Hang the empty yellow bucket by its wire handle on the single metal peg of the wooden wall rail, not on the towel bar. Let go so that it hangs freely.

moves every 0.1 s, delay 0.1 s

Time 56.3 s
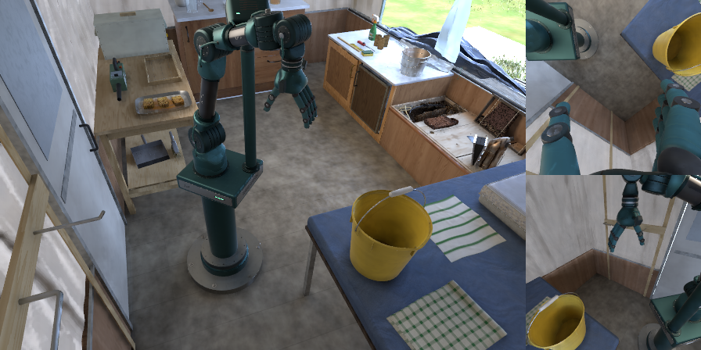C542 R521640479500600500589500455126t500424645i535574647m512574647r488574647l465574647

hold
R499500498500501500500t500503500i500496500m500496500r500496500l500496500
R497500495499503499500t500507500i500493500m500493500r500493500l500493500
R494499489497506497500t500510500i500490500m500490500r500490500l500490500
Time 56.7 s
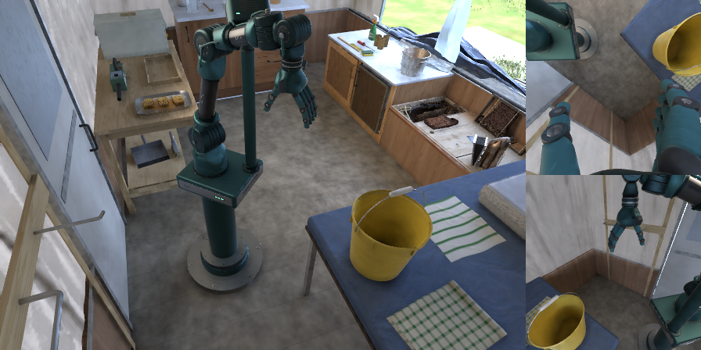C542 R521640479500600500589500455126t500425645i535573647m512573647r488573647l465573647

R491498484496509496500t500511500i500490500m500490500r500490500l500490500
R487497477495512494500t500509499i500489499m500489499r500489499l500489499
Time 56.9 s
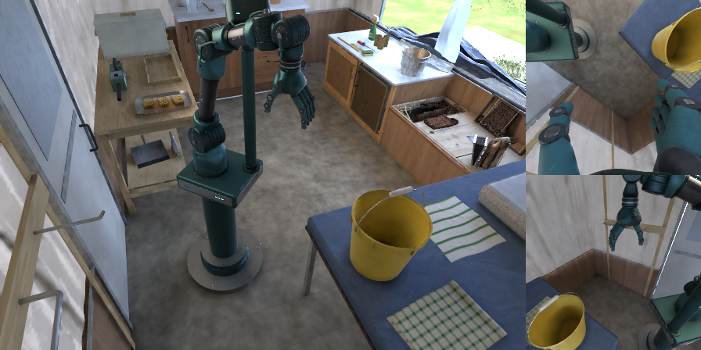C542 R520640477502600498588498452118t500430645i535567647m512567647r488567647l465567647

R483496472493514493500t500508499i500489499m500489499r500489499l500489499
R480497468493516493500t500506500i500489500m500489500r500489500l500489500
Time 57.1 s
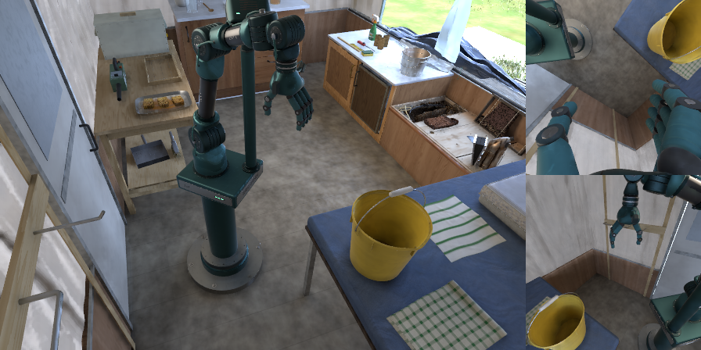C542 R518639473505600495583493445106t500436645i535560647m512560647r488560647l465560647

R478499465493517494500t500506499i500490500m500490500r500490500l500490500
R479503459494517495500t500507499i500489500m500489500r500489500l500489500
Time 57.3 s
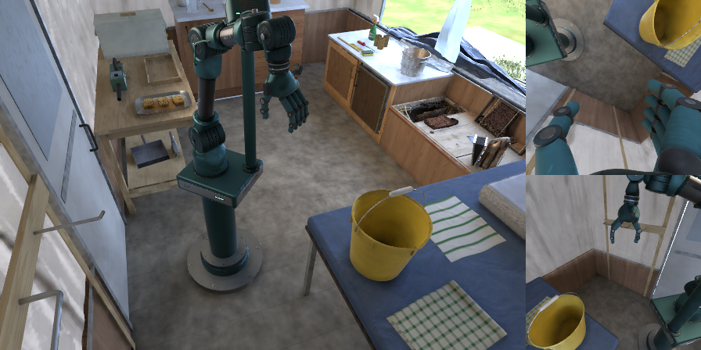C542 R514638467509599490577486437096t500439645i535554646m512554646r488554646l465554646

R483508454495517495500t500508499i500488500m500488500r500488500l500488500
R500515455496515495500t500510500i500495500m500495500r500495500l500495500
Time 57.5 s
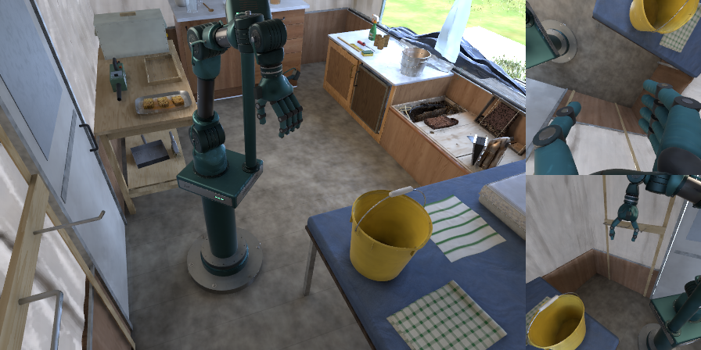C542 R510638459511598484568481429088t500442645i535548647m512548647r488548647l465548647

R521519463497511495500t500510500i500495500m500495500r500495500l500495500
R539520474498506496500t500511500i500497500m500497500r500497500l500497500
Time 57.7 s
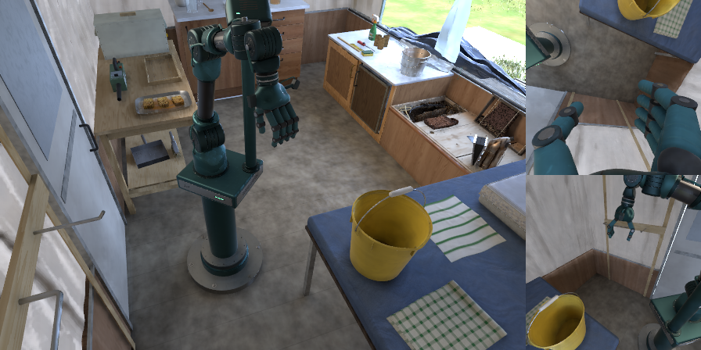C542 R509641450512597481559477423078t500446644i535542647m512542647r488542647l465542647

R549521484499502496500t500511500
R554519493499500496500t500503500i500498500m500498500r500498500l500498500
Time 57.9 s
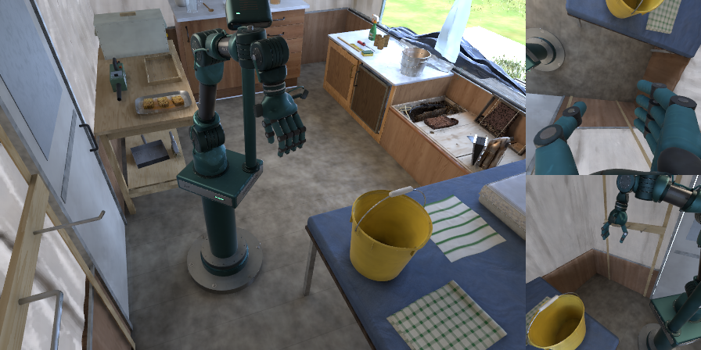C542 R516645444514597479555475420072t500451645i535540646m512540646r488540646l465540646

R555519497499499496500t500510500i500494500m500494500r500494500l500494500
R556519501498498496500t500501500i500499500m500499500r500499500l500499500
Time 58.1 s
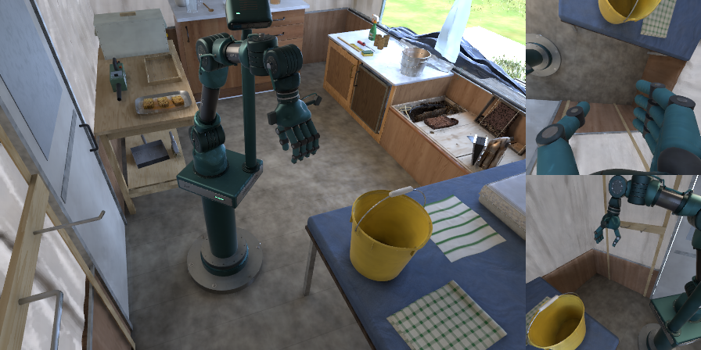C542 R526649442516596478554473420066t500455645i535539647m512539647r488539647l465539647

R556519502499499496500t500504500
R556519504499500496500
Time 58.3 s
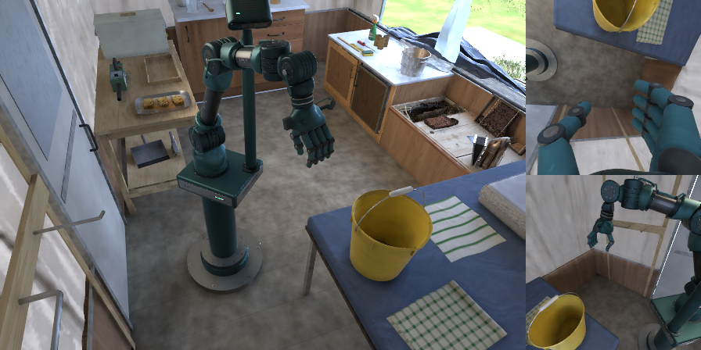C542 R537653442519596478554471421060t500458645i535536647m512536647r488536647l465536647

R555520505499501496500
R554520507499501496500
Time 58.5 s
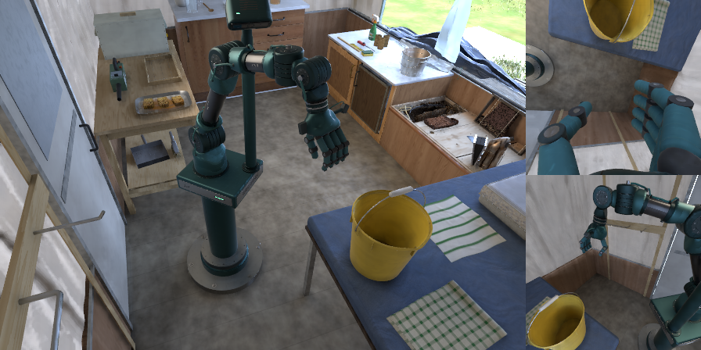C542 R548656442521595478553470421061t500458645i535537647m512537647r488537647l465537647

R553520507499502496500
R553521508499503496500
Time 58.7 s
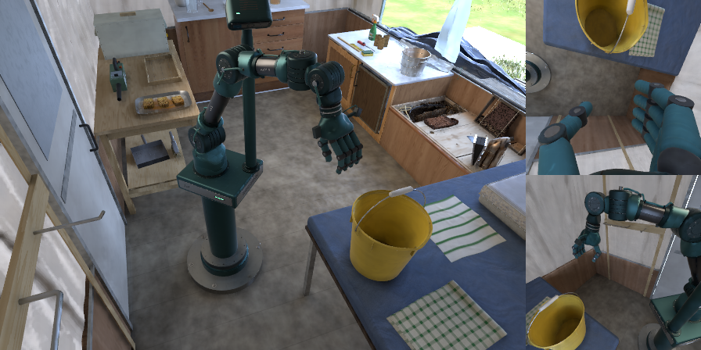C542 R559660444523594477552468421061t500459645i535538647m512538647r488538647l465538647

R553522509499504495500
R553525509500505495500
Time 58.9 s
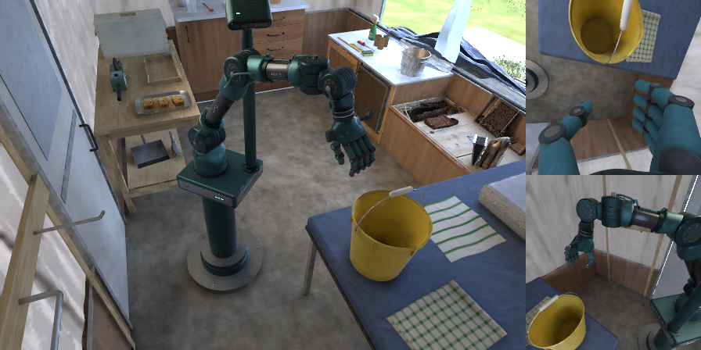C542 R569664445525594476549466420061t500459645i535538647m512538647r488538647l465538647

R552526510500505495500
R549528510500506496500
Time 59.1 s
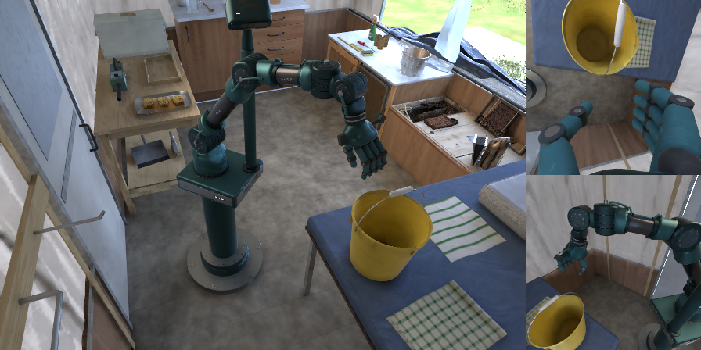C542 R580669447527593475546465418061t500459645i535538647m512538647r488538647l465538647

R546529510499507496500
R541529509499507497500
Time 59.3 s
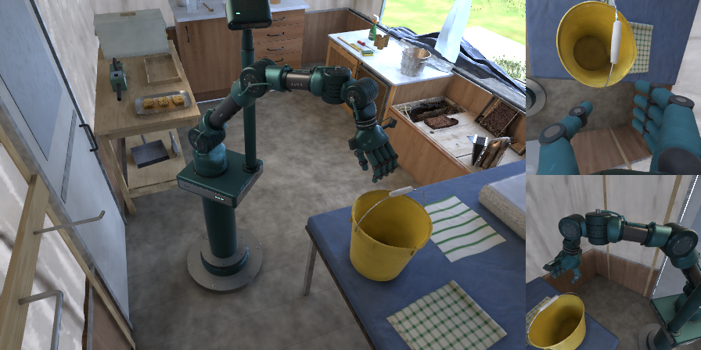C542 R589674449528592474542464417061t500459645i535538647m512538647r488538647l465538647

R533525508499506498500
R524520506500505498500
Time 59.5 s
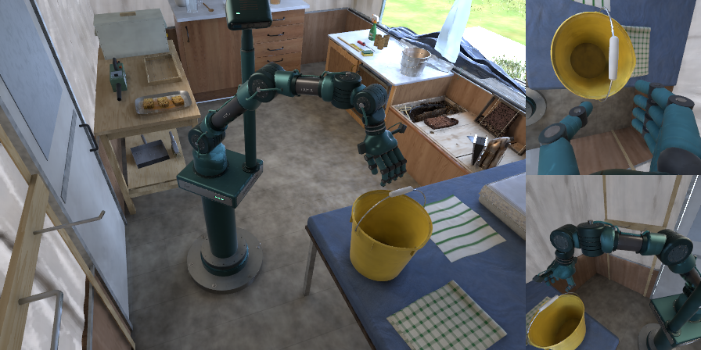C542 R598680451529592472536462415061t500459645i535538647m512538647r488538647l465538647

R516513504
R508507501500502499500
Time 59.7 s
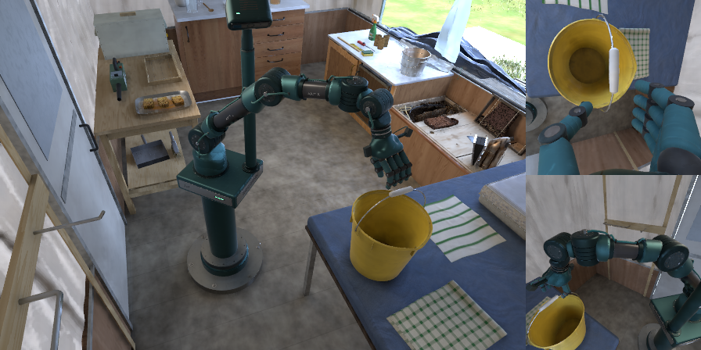C542 R603685452529591471533462414061t500459645i535538647m512538647r488538647l465538647

hold
hold
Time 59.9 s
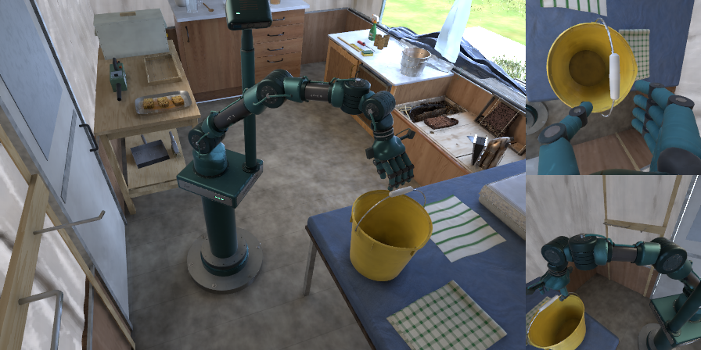C542 R605686452529591471532462413061t500459645i535538647m512538647r488538647l465538647

R500500500
hold
R501501500t500502500i500498500m500498500r500498500l500498500
R503506498t500505500i500495500m500495500r500495500l500495500
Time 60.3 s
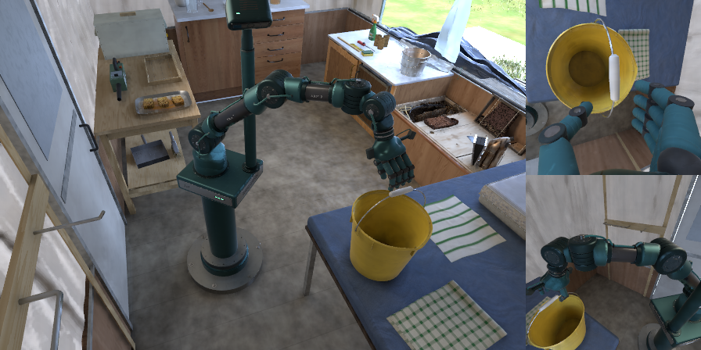C542 R605686452529591470531462413061t500459645i535538647m512538647r488538647l465538647

R507512495499500501500
R511520492499501502500t500505500i500495500m500495500r500495500l500495500
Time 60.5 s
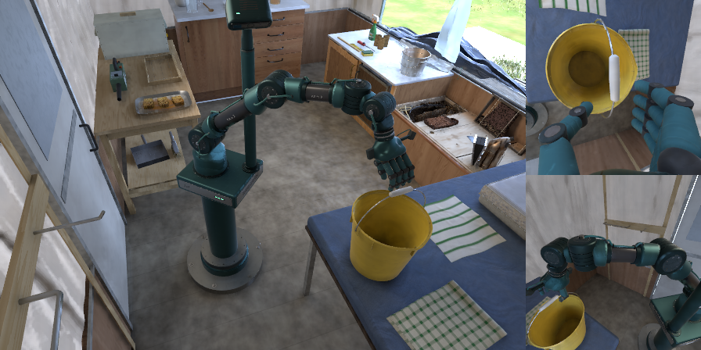C542 R606687452529591470531462413058t500460645i535537647m512537647r488537647l465536647

R513524491499501503500t500505500i500495500m500495500r500495500l500495500
R511525490t500505500i500495500m500495500r500495500l500495500
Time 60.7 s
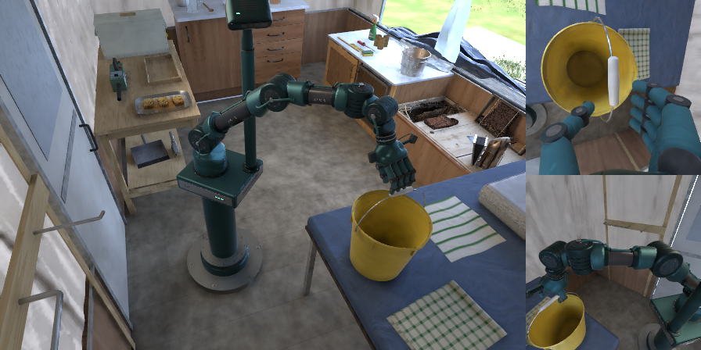C542 R608690451528591470531462413053t500462645i535533647m512533647r488533647l465533647

R508523492499500502500t500506500i500495500m500495500r500495500l500495500
R505516494t500506500i500495500m500495500r500495500l500495500
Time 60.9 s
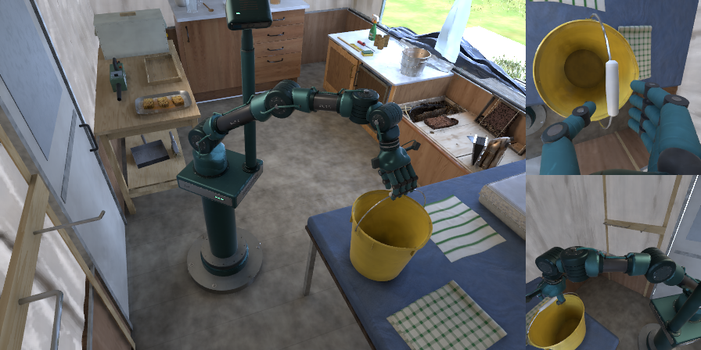C542 R610696449526592469532462413048t500465645i535531647m512531647r488531647l465531647

R504511497t500506500i500495500m500495500r500495500l500495500
R501504498t500506500i500495500m500495500r500495500l500495500
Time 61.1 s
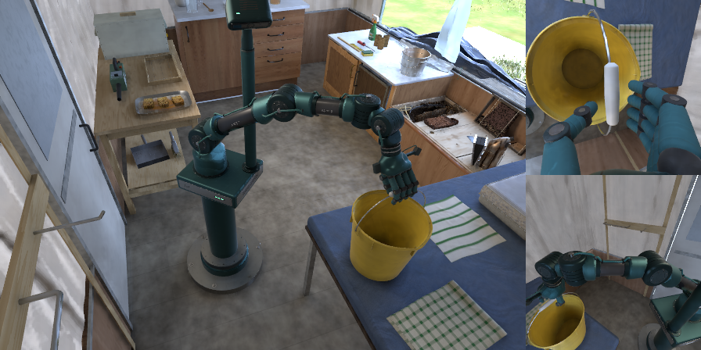C542 R611699448525592469532462413043t500467645i535528647m512528647r488528647l465528647

Rt500506499i500495500m500495500r500495500l500495500
Rt500506499i500495500m500495500r500495500l500495500
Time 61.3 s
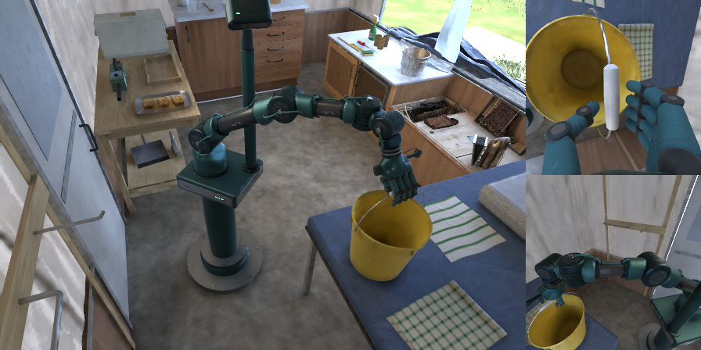C542 R612701447525592469532462413037t500470645i535525647m512525647r488525647l465525647

Rt500506500i500495500m500495500r500495500l500495500
Rt500505500i500495500m500495500r500495500l500495500
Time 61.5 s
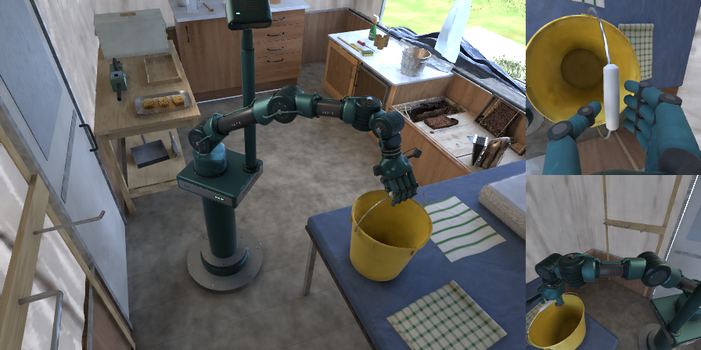C542 R612700447525592469532462413031t500473644i535522647m512522647r488522647l465522647

Rt500505500i500495500m500495500r500495500l500495500
Rt500505500i500495500m500495500r500495500l500495500
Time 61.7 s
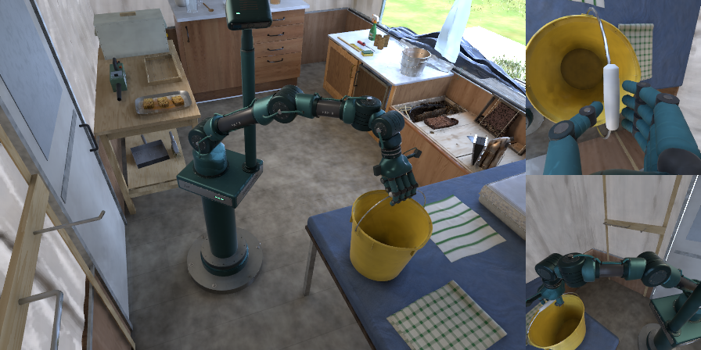C542 R612700447525592469532462413026t500476644i535520647m512520647r488520647l465520647

Rt500505500i500495500m500495500r500495500l500495500
Rt500505500i500495500m500495500r500495500l500495500
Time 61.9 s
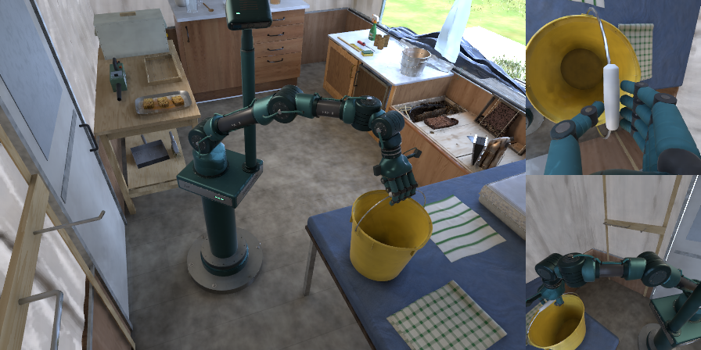C542 R612700447525592469532462413021t500478644i535517647m512517647r488517647l465517647

Rt500505500i500495500m500495500r500495500l500495500
Rt500505500i500495500m500495500r500495500l500495500
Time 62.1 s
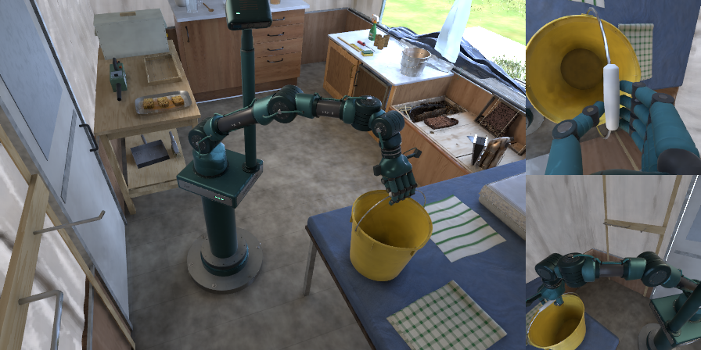C542 R612700447525592469532462413016t500480644i535514647m512514647r488514647l465514647

Rt500505500i500495500m500495500r500495500l500495500
Rt500505500i500495500m500495500r500495500l500495500
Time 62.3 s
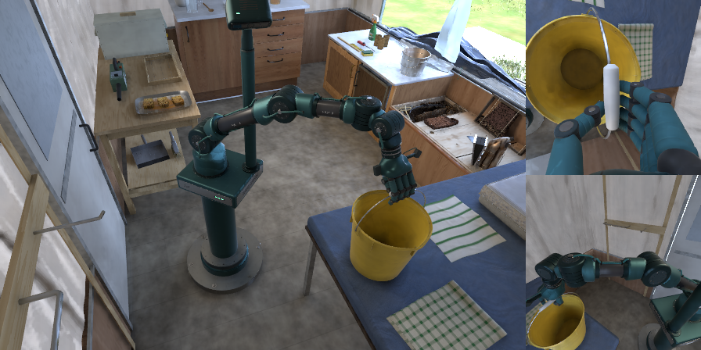C542 R612700447525592469532462413011t500483644i535512647m512511647r488511647l465511647

Rt500501500i500499500m500495500r500495500l500495500
Rt500502499i500498499m500500499r500500499l500500499
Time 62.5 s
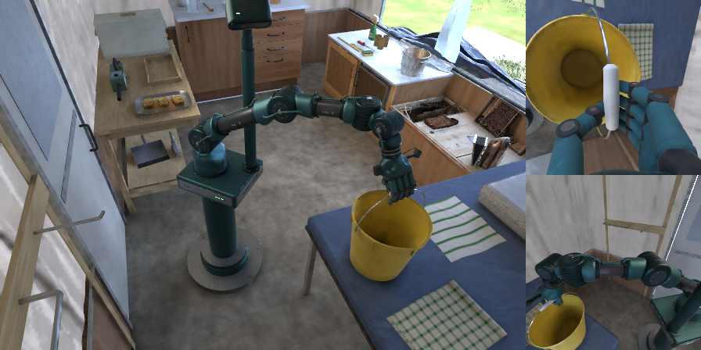C542 R612700447525592469532462413006t500484645i535510647m512509647r488509647l465509647

R500500500t500506497i500497498m500499499r500499499l500499499
Rt500511495i500495497m500498498r500498498l500498498
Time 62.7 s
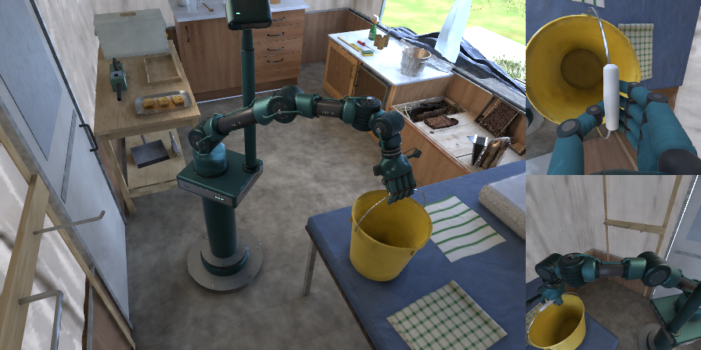C542 R612701447525592469532462413004t500484645i535510647m512507647r488507647l465507647

Rt500513495i500494498m500496499r500497499l500497499
Rt500511496
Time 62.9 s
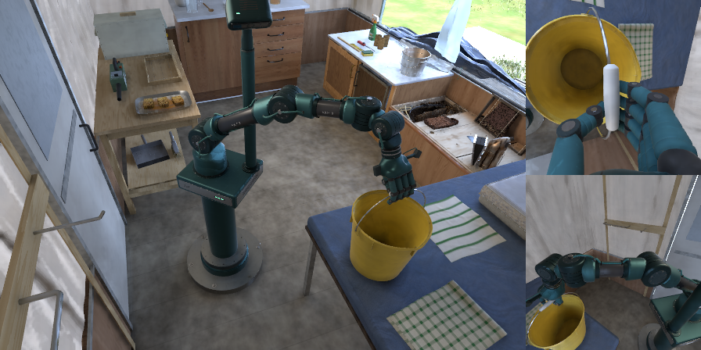C542 R612701447525592469532462413003t500486644i535509647m512508646r488507646l465507646

Rm500495498r500498499l500498499
Ri500497499m500495498r500495498l500497499
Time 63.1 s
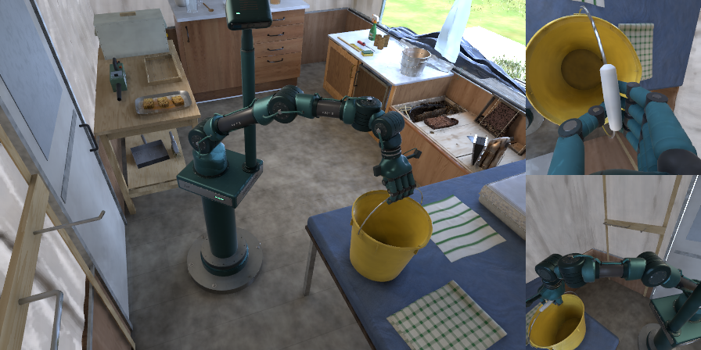C542 R612701447525592469532462413000t500490643i535506646m512507646r488506646l465505645

Ri500497499r500494498l500496499
hold
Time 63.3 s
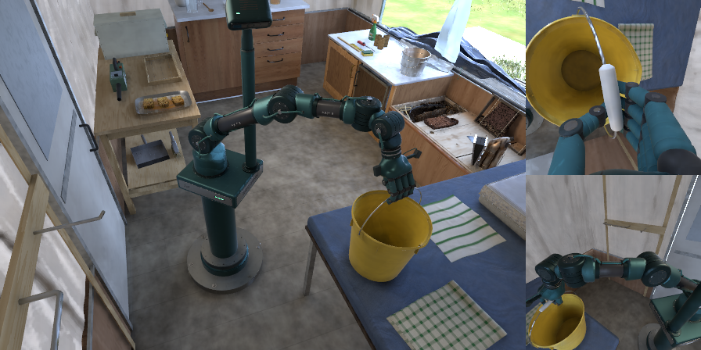C542 R612701447525592469532462413000t500491642i535506646m512506646r488506645l465505645

R499497500
Rt500507497
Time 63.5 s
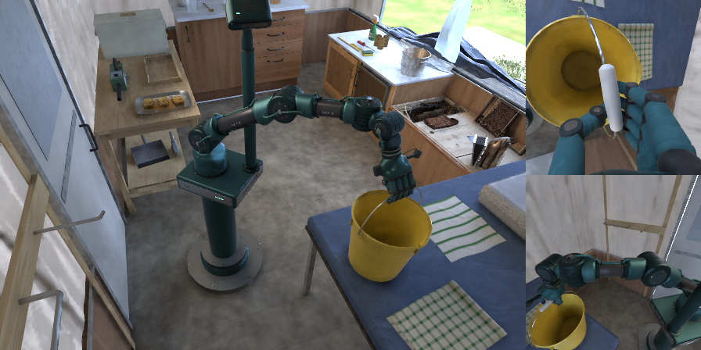C542 R612701447525592469532462413000t500491642i535505646m512505646r488504645l465503645

hold
hold
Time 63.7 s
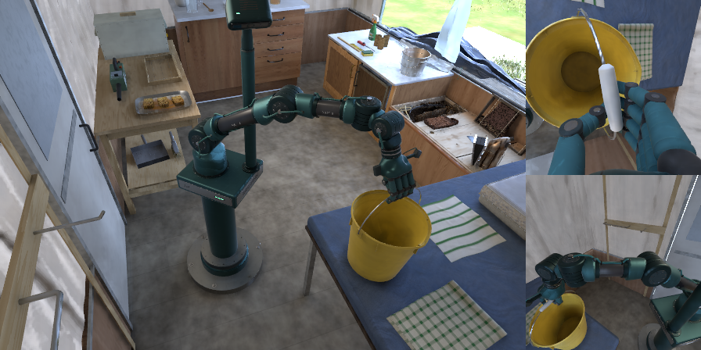C542 R612700447525592469532461413000t500491642i535505646m512505646r488504645l465503645

R500496500
R500493501500500499500
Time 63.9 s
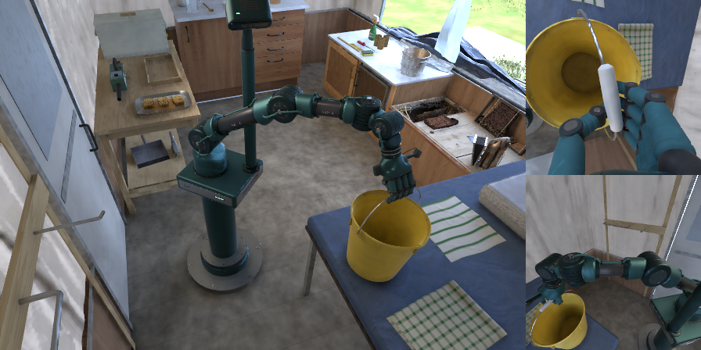C542 R612700447525592469532461413000t500491642i535505646m512505645r488504645l465502645

R500488501
R498483500499500498500
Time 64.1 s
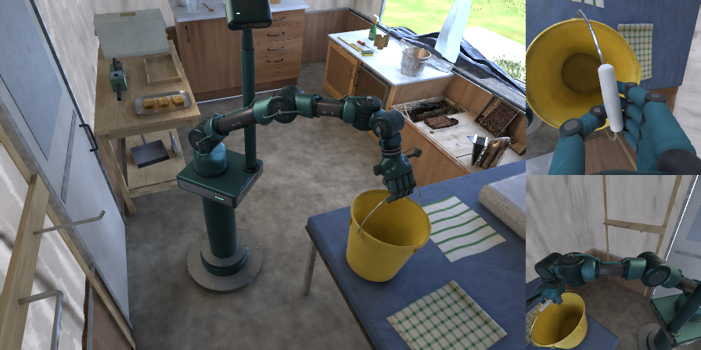C542 R612700447525591469532461413000t500491642i535505646m512505645r488503645l465502645

R495479499500500498500
R490477498500501498500t500506498r500496498
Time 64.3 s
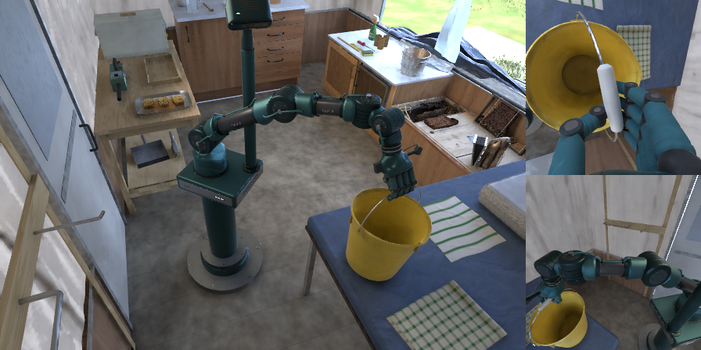C542 R612697447526591468531461414000t500491642i535505645m512505645r488503645l465502645

R484481495501503498500l500499499
R477483494501505499500l500498499
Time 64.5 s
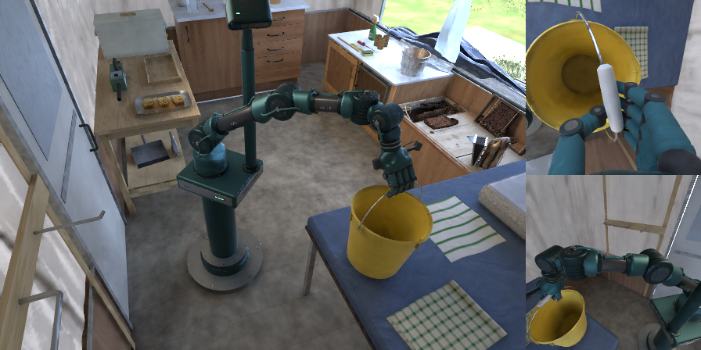C542 R610692447527591468531460413000t500491642i535504645m512504645r488503645l465502645

R469486491502508500500
R465490490503509502500
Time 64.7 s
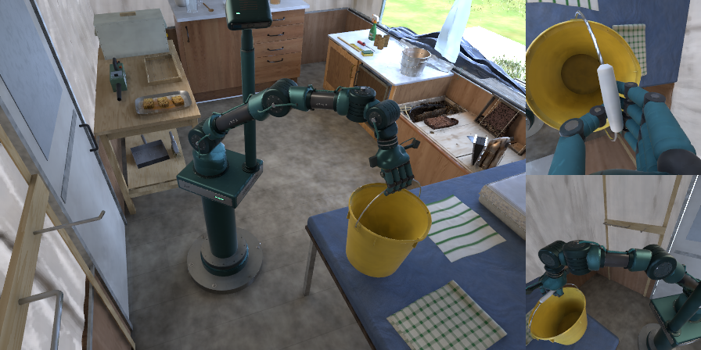C542 R606689445528591468527460412000t500491643i535504645m512504645r488503645l465502644

R458493486504511502500
R454494486504512503500
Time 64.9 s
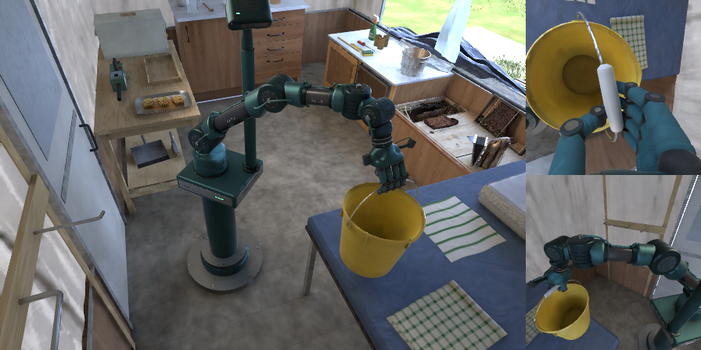C542 R599687443525591468522462410000t500491643i535505645m512504645r488503645l465501644

R448494484504513504500
R447495484504512505500
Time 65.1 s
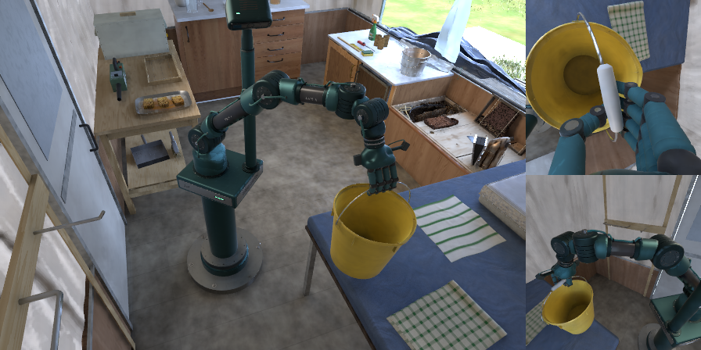C542 R590686440521593468515465408000t500491643i535505645m512504645r488503645l465501644

R444495483503511505500
R444495484503510505500m500497499r500496498
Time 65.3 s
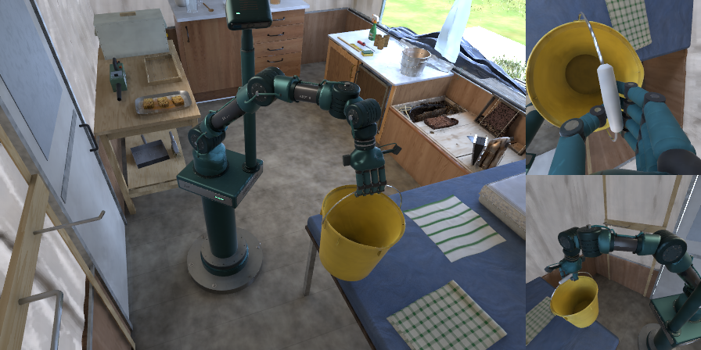C542 R580685437515594469508468406000t500491643i535505645m512504645r488503645l465501644

R443495484502510505500i500498500
R444495484502509505500r500499500
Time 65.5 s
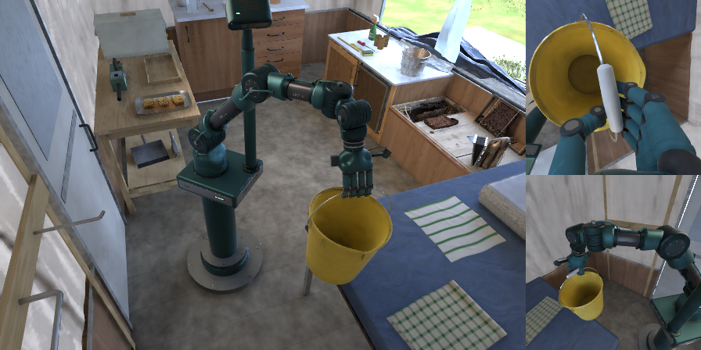C542 R568684434511595470503470405000t500491643i535505645m512504645r488503645l465501644

R444494486502509505500
R444494486502509504500i500497499m500497499r500498500l500498499
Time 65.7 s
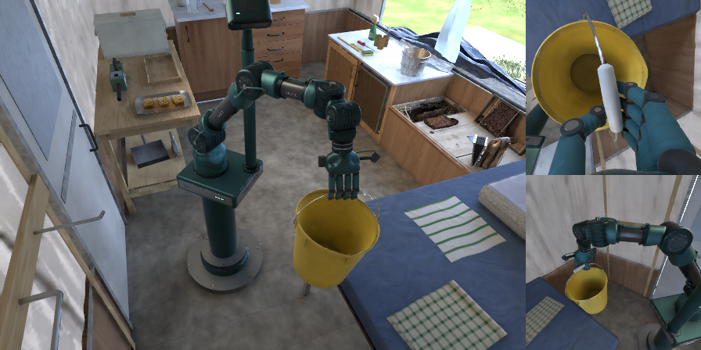C542 R557684431506595471498471404000t500491643i535504646m512504645r488503644l465501644

R444493487501510504500t500506498
R443491487501511503500
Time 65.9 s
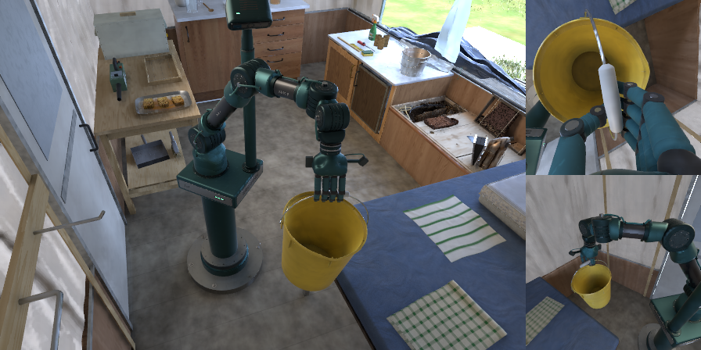C542 R546683428502596472493472404000t500492643i535504646m512504645r488503645l465501644

R444491488501512502500t500506498m500497499l500497499
R442489488501513502500
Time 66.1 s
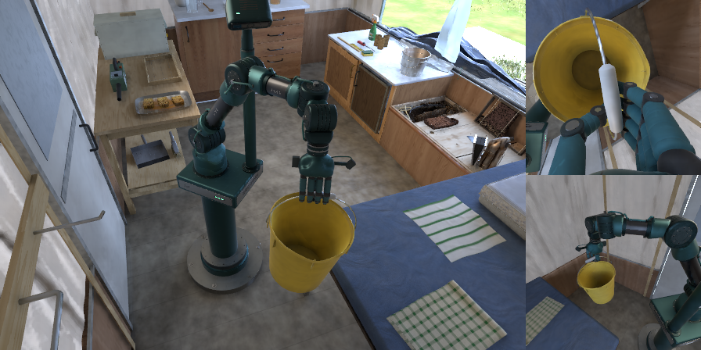C542 R535681425498596472486472405000t500492643i535504646m512504645r488503645l465501644

R444490489500513502500m500496499
R443488489499513501500t500507497r500497499
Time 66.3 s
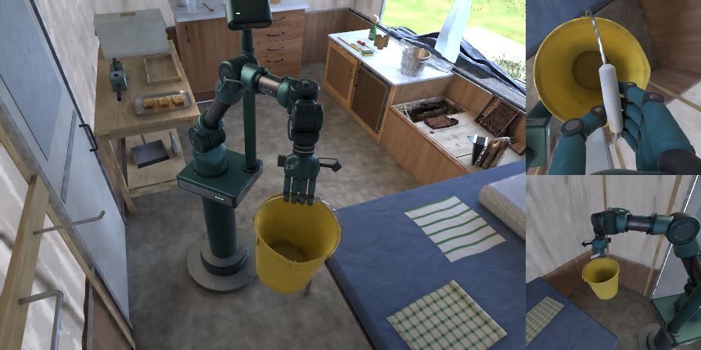C542 R524679423495596473478473406000t500492643i535504646m512504646r488503645l465501644

R443488490498513501500
R443488490498513502500
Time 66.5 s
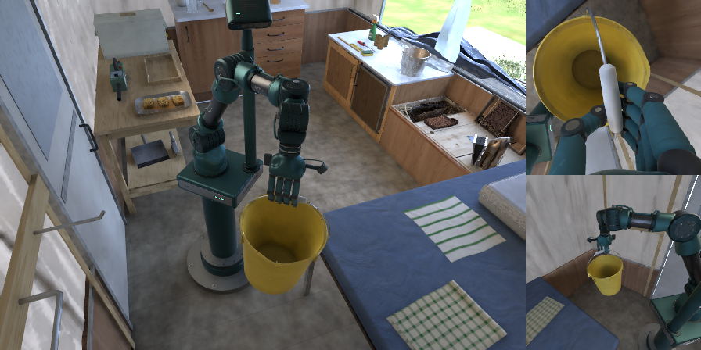C542 R513677421492596473470472409000t500492643i535504646m512503646r488503645l465501644

R444490490497513502500i500497499
R443489491496513502500l500497498
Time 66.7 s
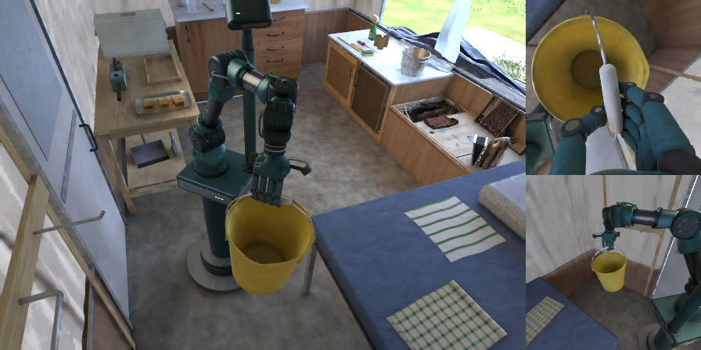C542 R501675418489596473462471412000t500492643i535504646m512503646r488503645l465501644

R443489492496513503500
R443490492496513504500
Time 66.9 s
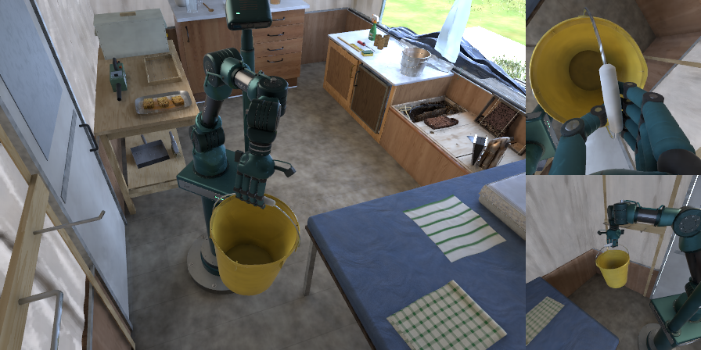C542 R490673417486595472455468416000t500492643i535503646m512503646r488503645l465501644

R443491494496513504500l500497499
R442491495496513504500
